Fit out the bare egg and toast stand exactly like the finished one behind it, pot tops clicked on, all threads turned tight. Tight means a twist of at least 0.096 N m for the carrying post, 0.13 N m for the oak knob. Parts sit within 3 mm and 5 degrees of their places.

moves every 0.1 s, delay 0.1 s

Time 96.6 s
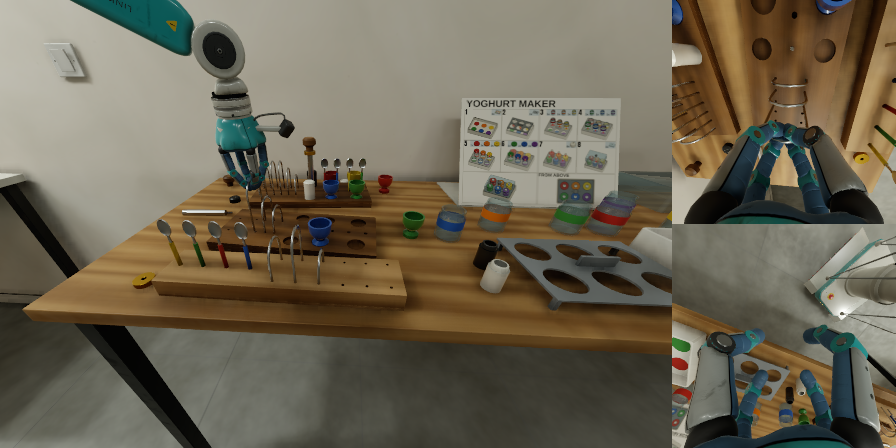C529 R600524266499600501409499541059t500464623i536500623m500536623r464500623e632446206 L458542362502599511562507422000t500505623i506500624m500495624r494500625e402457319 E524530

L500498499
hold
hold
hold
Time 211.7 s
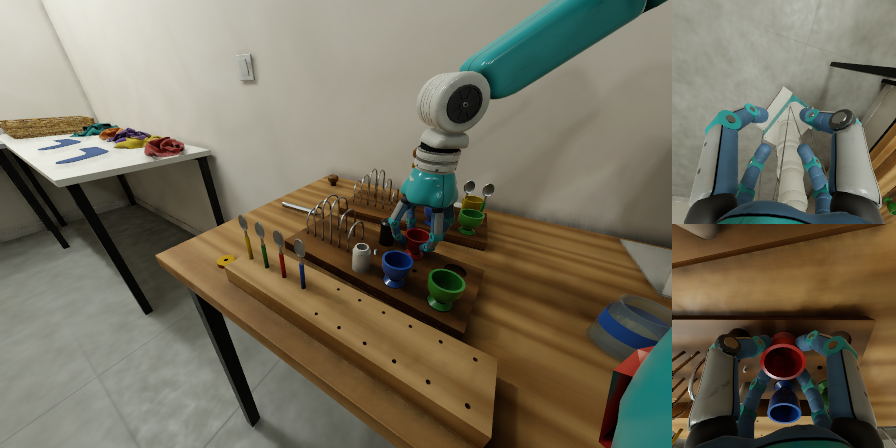C529 R538557335499600501510501400039t500473622i526500622m500525621r474500622e597462330 L393527240501600502455499589049t500531623i531500623m500469623r468500623e374441176 E464530

Rt500498500i502500500m500502500r498500500
Rt500497500i503500500m500503500r497500500
Rt500496500i504500500m500504500r497500500
Rt500494501i507500501m500507501r493500501
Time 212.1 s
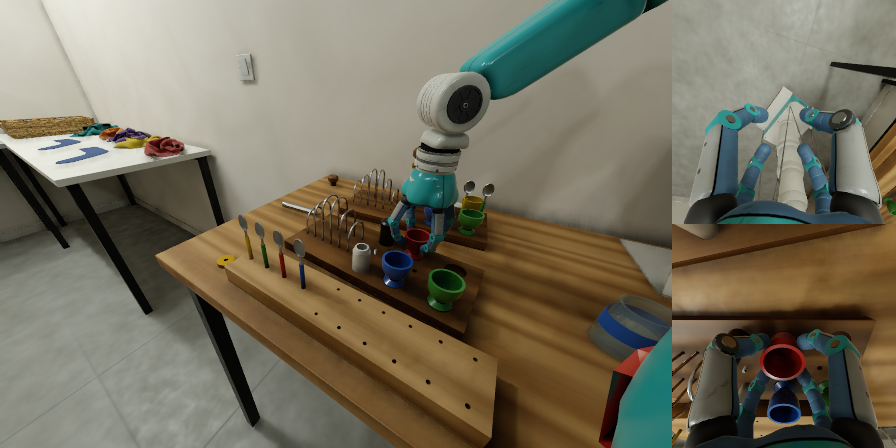C529 R538558335499600501510501400044t500470622i528500622m500528622r471500622e597462330 L393527240501600502455499589049t500531623i531500623m500469623r468500623e374441176 E464530

Rm500507501
Ri505500501
Rt500498500m500504501r497500500
Ri502500500
hold
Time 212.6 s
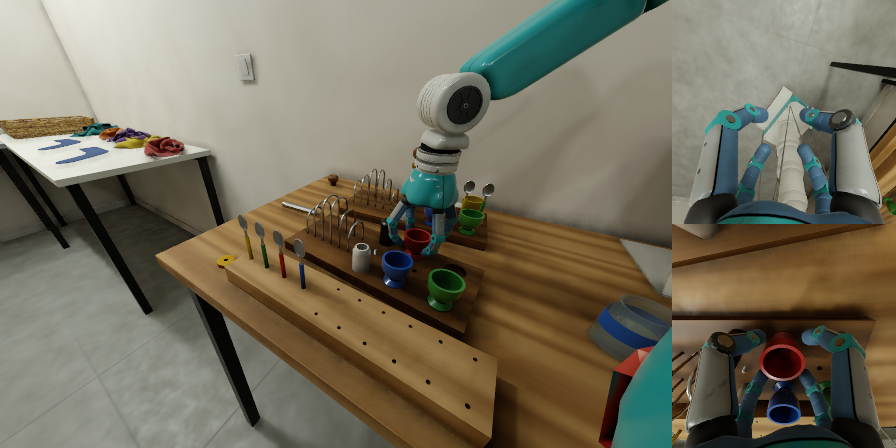C529 R538558335499600501510501400057t500464623i535500623m500535623r465500623e597462330 L393527240501600502455499589049t500531623i531500623m500469623r468500623e374441176 E464530

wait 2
R500493500
R500486500500501500500t500504500i496500500m500496500r504500500
R500475499500505500500t500509500i495500500m500495500r505500500e505486495
R501465500500510500500t500504500m500495500
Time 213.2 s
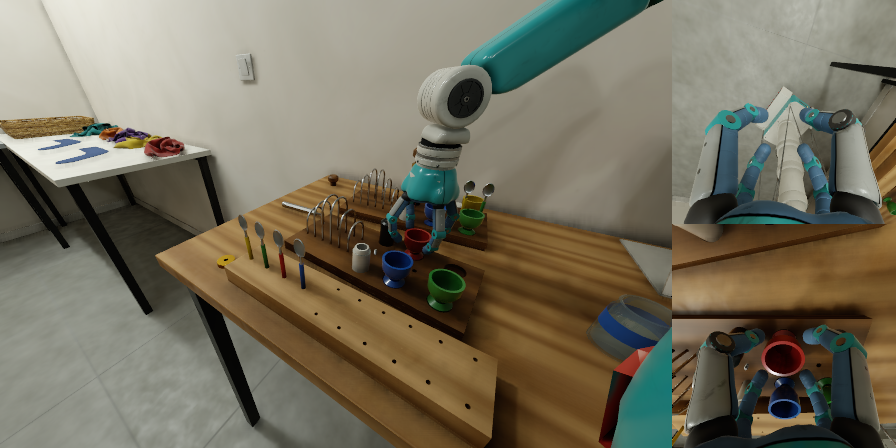C529 R538555335499600501509501400058t500464623i536500623m500536623r464500623e597461329 L393527240501600502455499589049t500531623i531500623m500469623r468500623e374441176 E464530

R502456501501517500500t500504500i495500500m500495500r505500500
R506452504501522501500t500503500i495500500m500495500r505500500
R513459512501523501500
R520470522500523501500t500504499i494500498m500493498r506500498
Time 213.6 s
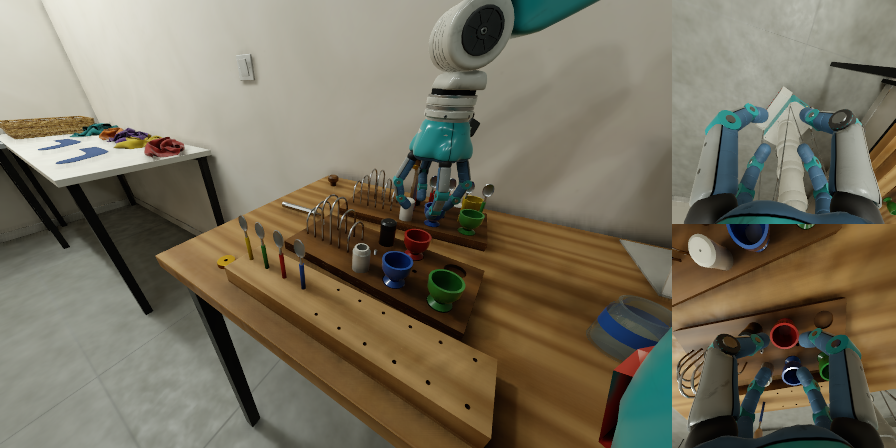C529 R538538336499600502486502401045t500471623i530500623m500530623r470500623e603453324 L393527240501600502455499589049t500531623i531500623m500469623r468500623e374442176 E464530

R527483531500524501500t500501500i498500500m500498500r502500500
R533493537501526501500t500504499i493500498m500493498r507500498
R535498539501526501500t500499501i502500501m500501501r498500501
R535499539501526501500i502500501m500502501r499500501
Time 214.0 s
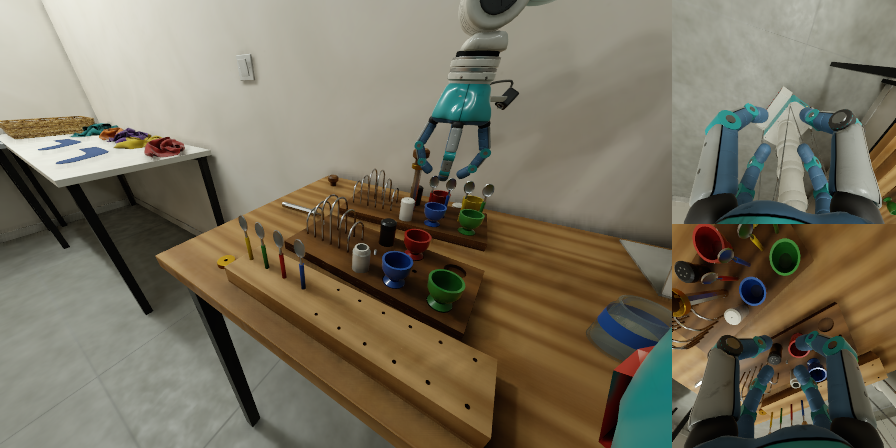C529 R552530351498600504447502415035t500475622i524500622m500524622r476500622e612451316 L393527240501600502455499589049t500531623i531500623m500469623r468500623e374442176 E464530

R535499539501527502500i503500501
R535500539501526502500
R535500539501526502500m500501500
R534503539501526502500
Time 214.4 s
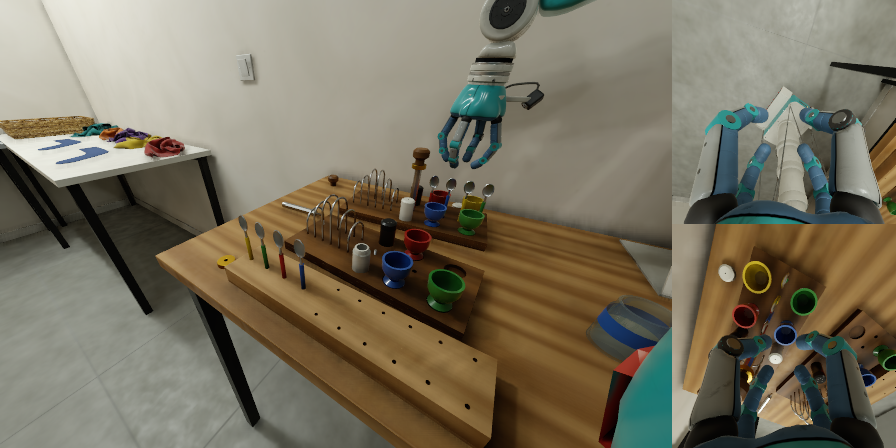C529 R565530365498600505421501439040t500473623i526500623m500526623r474500623e614451315 L393527240501600502455499589049t500531623i531500623m500469623r468500623e374442176 E464530

R532511537501525502500
R529521535501521501500e487508514
R524531530500513501500e483513518
R517536525e481517519
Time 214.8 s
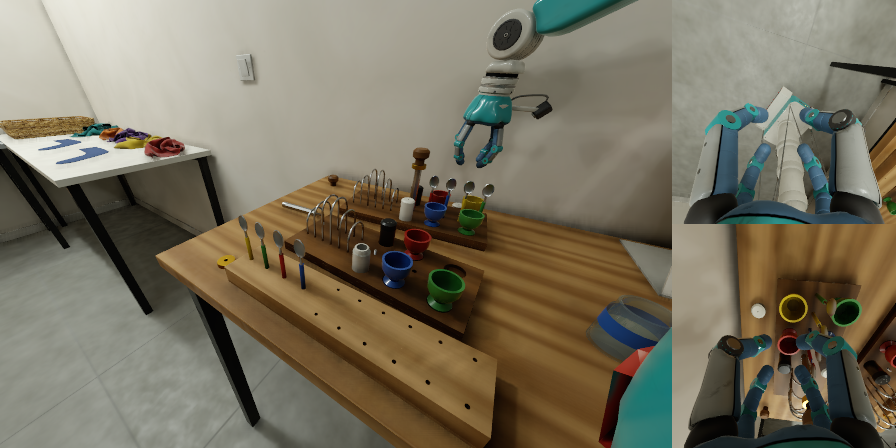C529 R579535382497600507404499471040t500473623i527500623m500527623r474500623e610454318 L393527240501600502455499589049t500531623i531500623m500469623r468500623e374442176 E464530

R513534518
R510526513
R506518506
R502512501
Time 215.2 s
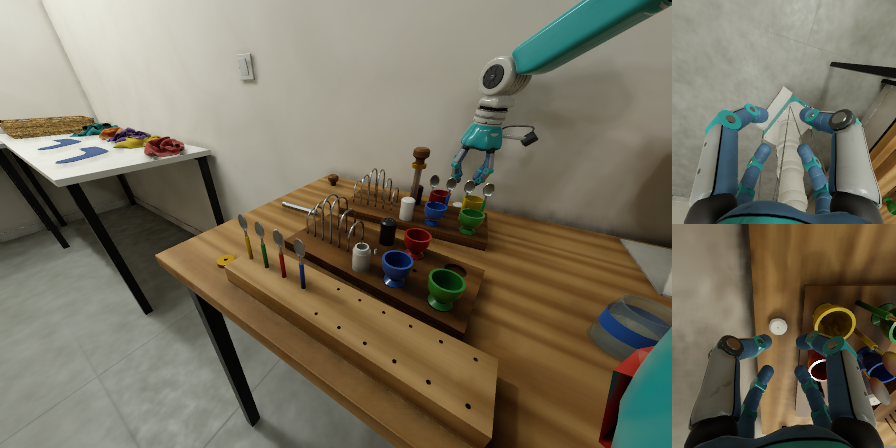C529 R585549390497600507403499475040t500473623i527500623m500527623r474500623e604461325 L393527240501600502455499589049t500531623i531500623m500469623r468500623e374441176 E464530

R500505500
hold
R500499499
hold
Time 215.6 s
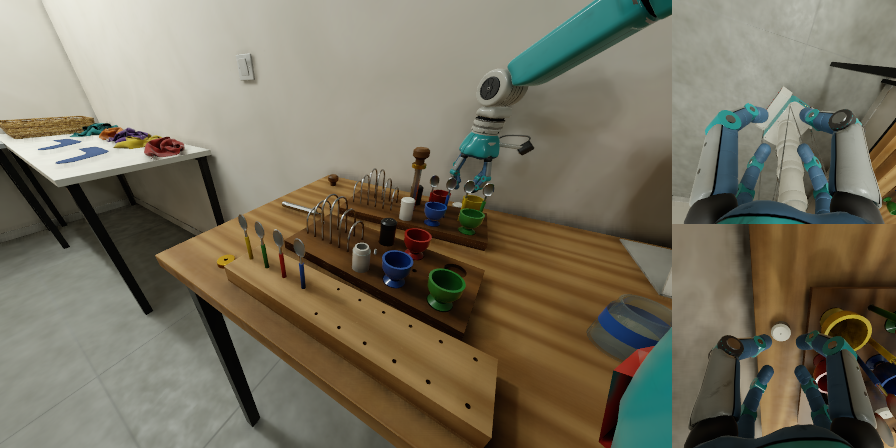C529 R586553391497600507403499475040t500473623i527500623m500527623r474500623e603463326 L393527240501600502455499589049t500531623i531500623m500469623r468500623e374441176 E464530

hold
hold
R501499500
R501501502
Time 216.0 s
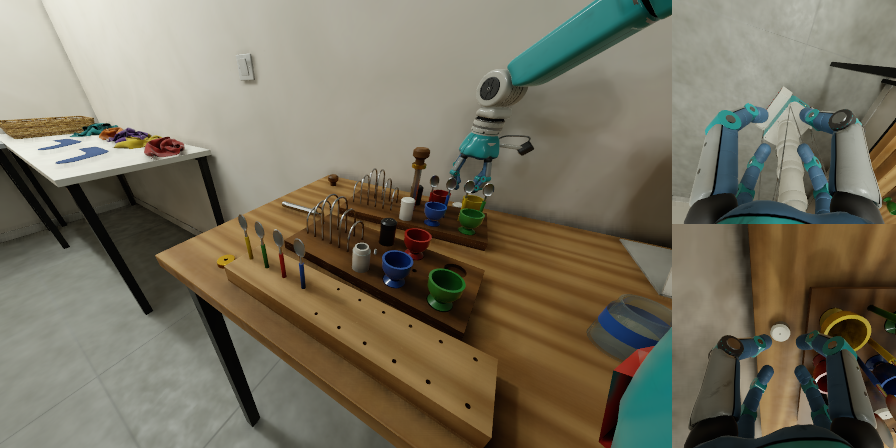C529 R586553391497600507403499475040t500473623i527500623m500527623r474500623e603463326 L393527240501600502455499589049t500531623i531500623m500469623r468500623e374441176 E464530

R501503502
R501504502
R501504502
R502504502
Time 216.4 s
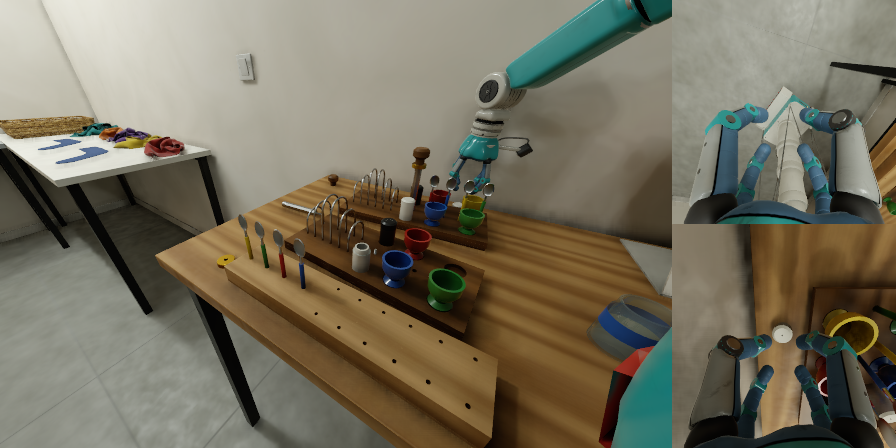C529 R586554392497600507403499475040t500473623i527500623m500527623r474500623e602464327 L393527240501600502455499589049t500531623i531500623m500469623r468500623e374441176 E464530

R502504502
R501504501
R500504500
R500505500
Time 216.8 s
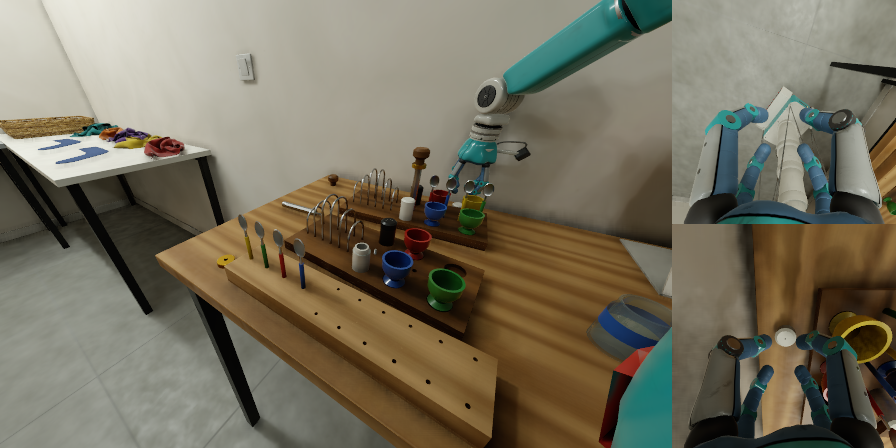C529 R587557393497600507403499475040t500473623i527500623m500527623r474500623e601466328 L393527240501600502455499589049t500531623i531500623m500469623r468500623e374441176 E464530

R501505500
R501504500
R500504500
R500504499
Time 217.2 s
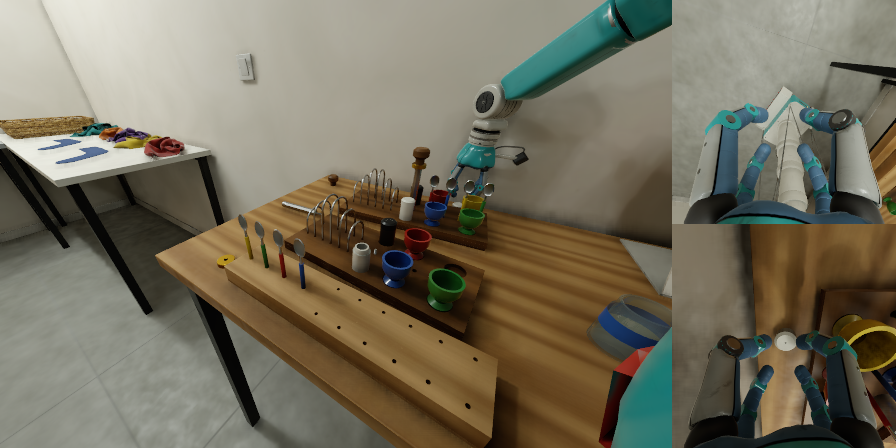C529 R587559393497600507403499475040t500473623i527500623m500527623r474500623e600468328 L393527240501600502455499589049t500531623i531500623m500469623r468500623e374441176 E464530

R500505499
R500505499
R500505499
R501504500
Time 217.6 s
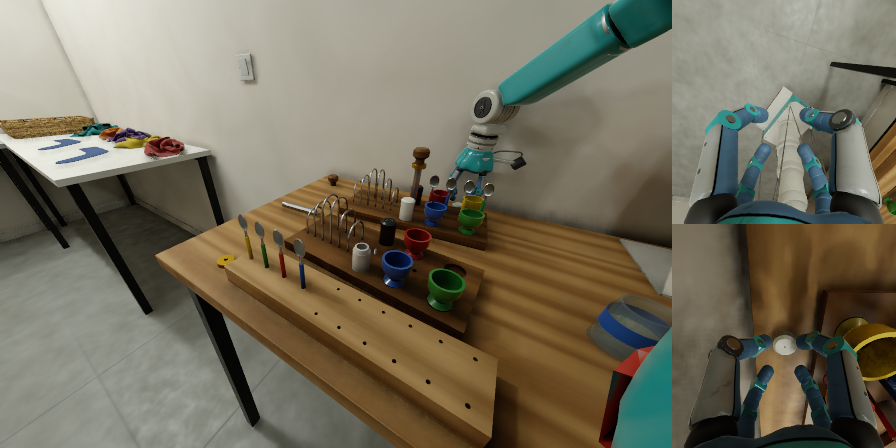C529 R587562393497600507403499475040t500473623i527500623m500527623r474500623e599470329 L393527240501600502455499589049t500531623i531500623m500469623r468500623e374441176 E464530

R501504500
R500504499
R500505499
R500505499
